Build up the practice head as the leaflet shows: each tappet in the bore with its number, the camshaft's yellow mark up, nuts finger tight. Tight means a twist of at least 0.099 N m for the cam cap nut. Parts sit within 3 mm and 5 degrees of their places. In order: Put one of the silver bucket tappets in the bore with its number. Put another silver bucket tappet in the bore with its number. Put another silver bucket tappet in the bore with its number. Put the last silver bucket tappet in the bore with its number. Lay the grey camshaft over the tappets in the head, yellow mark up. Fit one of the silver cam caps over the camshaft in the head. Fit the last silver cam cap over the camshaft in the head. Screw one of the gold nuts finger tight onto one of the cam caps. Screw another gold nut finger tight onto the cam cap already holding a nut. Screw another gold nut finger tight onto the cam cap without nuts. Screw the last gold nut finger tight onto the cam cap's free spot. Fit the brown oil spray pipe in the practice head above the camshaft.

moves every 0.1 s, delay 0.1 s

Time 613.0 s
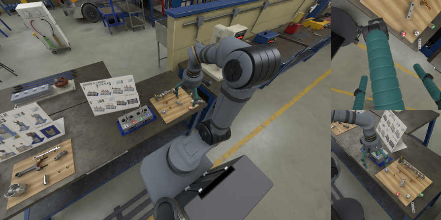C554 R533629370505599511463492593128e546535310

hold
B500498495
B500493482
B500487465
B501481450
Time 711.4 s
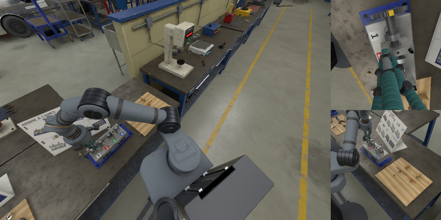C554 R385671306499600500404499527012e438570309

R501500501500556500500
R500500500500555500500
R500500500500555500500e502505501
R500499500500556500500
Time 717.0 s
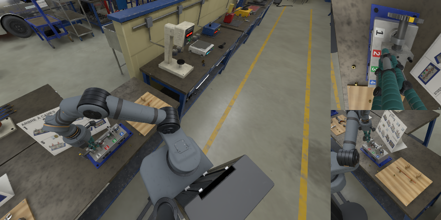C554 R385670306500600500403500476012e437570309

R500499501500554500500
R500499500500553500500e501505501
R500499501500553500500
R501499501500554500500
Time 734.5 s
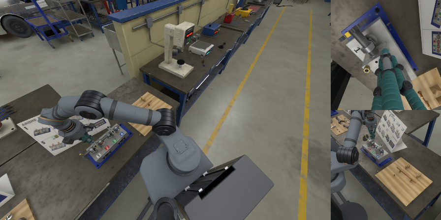C554 R374671314499600500413499549012e430576313

R501500500499555500500e501505502
R501500500499556500500
R501500500499556500500
R501500500499555500500
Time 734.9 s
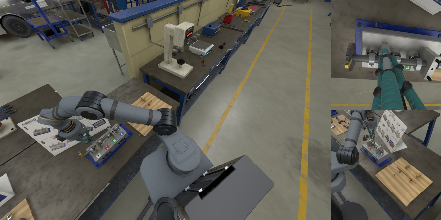C554 R374671314499600500488499599012e430577313

R501500500500555500500
R501500500500555500500
R501500500500555500500
R501499500500555500500e502505501
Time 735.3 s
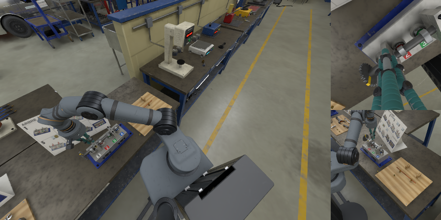C554 R374671314499600501557500582012e430578313

R501499500499555500500
R501499500499556500500
R501499500500556500500
R501499500500555500500
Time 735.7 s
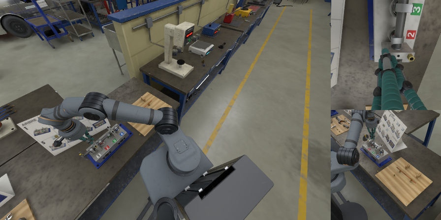C554 R374671314499600500599501513012e431580314

R501499500500555500500
R501499500500555500500
R501499500500555500500
R501499500500555500500e502507501
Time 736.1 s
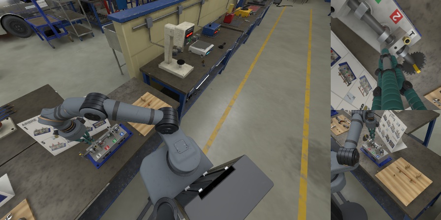C554 R374671314499600500570501428012e431580314

R501499500499552500500
R501499500499533500500
hold
hold
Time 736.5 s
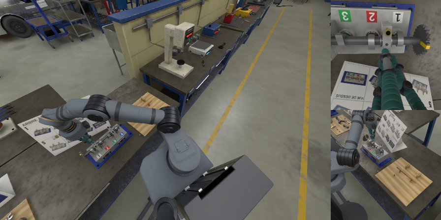C554 R374672314499600500510500401012e432583314

hold
R501499500500499500510
R501499500500494500507
R500499500500475500500
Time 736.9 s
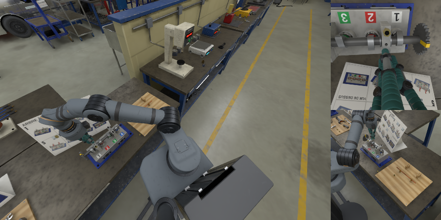C554 R374672314499600500507500400013e432583314

R499500500500456499500
R500501500500447499500
R500500500500445500500
R500499500500445501500
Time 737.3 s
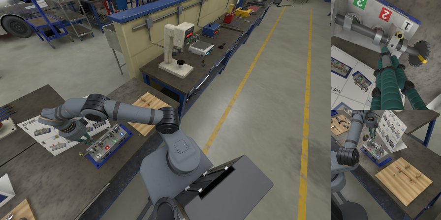C554 R374672314500600500558500419019e431582314

R500500500500445501500
R500501500500445500500
R499500500501444500500
R500499500501445500500e500499498
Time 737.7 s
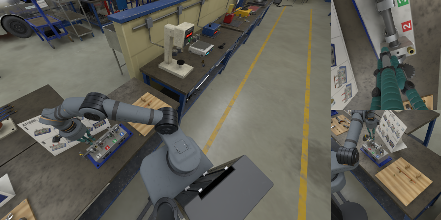C554 R374672314499600500599501488019e430580314

R501499500500445500500
R501500501500446500500
R499500500500446500500
R500500499500445500500
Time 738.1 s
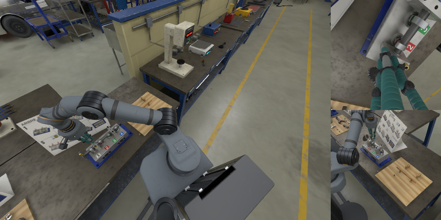C554 R374670314499600500576501565019e431577313

R500500499500444500500
R500500500500445499500
R500500501500445499500
R500501500500445500500e501502501
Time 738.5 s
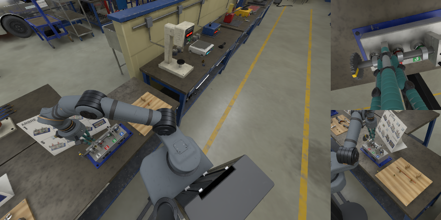C554 R374670314499600500503500600019e430576313

R500500500500445500500
R501500500500446500500
R500500500500445500500
R499500500500445500500
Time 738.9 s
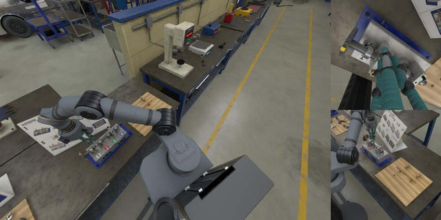C554 R374671314499600500429500570019e429577313

R500500500500444500500
R500500500501445500500
R500500500501447501490
R500500500500455500500
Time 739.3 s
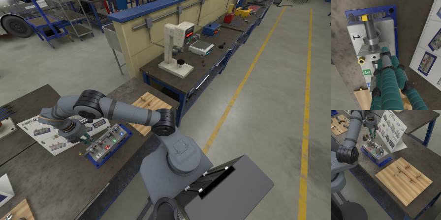C554 R374671314499600500400499494019e429576313

R500500500500467500500
R500500500500494500500
R501500500500521500494e501504501
R501500500500540500500
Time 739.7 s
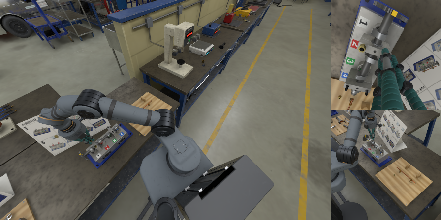C554 R374671314499600500414499450013e429575313

R501500500500551500500
R501500500500555500504
R501499500499556500500
R501499500499555500500
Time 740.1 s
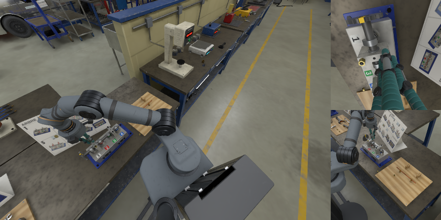C554 R374671314499600501402499520012e430576313

R501499500499555500500
R501499500500556500500e501505501
R501499500500555500500
R501499500499555500500
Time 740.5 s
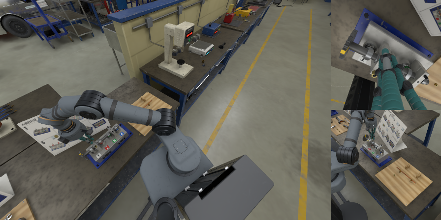C554 R374671314499600500440499580012e430577313

R501499500499555500500
R501499500499556500500
R501499500500556500500
R501499500500556500500
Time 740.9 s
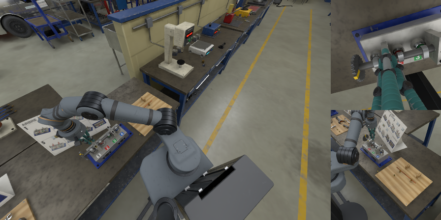C554 R374671314499600500529500596012e430578313

R501499500500555500500
R501499500500556500500
R501499500500556500500e502505501
R501499500500555500500
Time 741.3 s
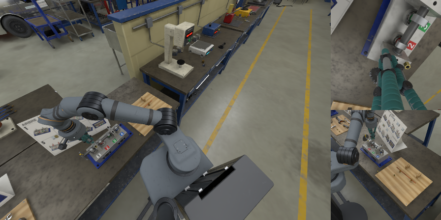C554 R374671314499600500591500543012e430578313

R501499500500555500500
R501499500500555500500
R501499500500555500500
R501499500500555500500
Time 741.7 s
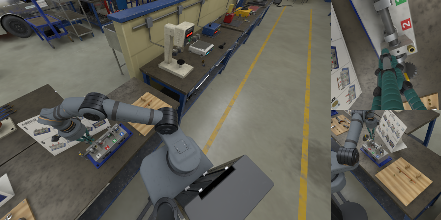C554 R374671314499600500596501472012e431580314

R501499500500556500500
R501499500500555500500
R501499500500551500500e502505501
R501499500500532500500
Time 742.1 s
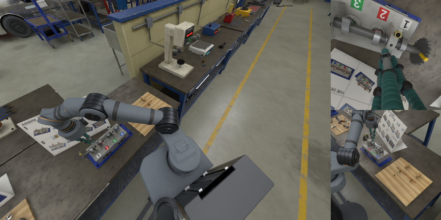C554 R374671314499600500534501406012e431581314

R501499500500512500500
hold
hold
R501499500500498500510
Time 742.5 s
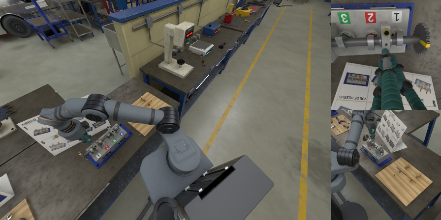C554 R374671314499600500506500400012e431582314

R501499500500493500507
R500499500500475500500
R499499500500456500500
R500500500500446500500
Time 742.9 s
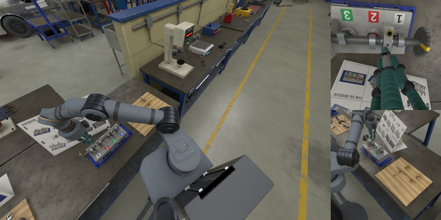C554 R374671314499600500522501402019e431581314

R500501500500445500500
R500500500500444500500
R500499500500445500500
R500500500500445500500
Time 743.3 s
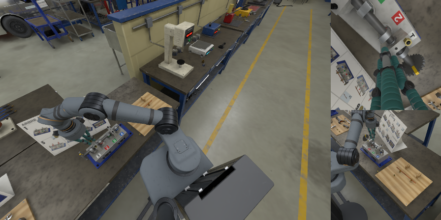C554 R374671314499600500586501449019e430580314

R500500500500446500500e500500500
R500500500500445500500
R500500500500445500500
R500500500500445500500
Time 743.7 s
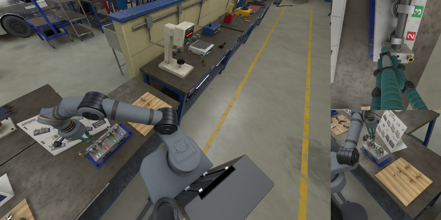C554 R374670314499600500598501519019e430578313

R500500500500444500500
R500500500500445500500
R500500500500445500500
R500500500500445500500
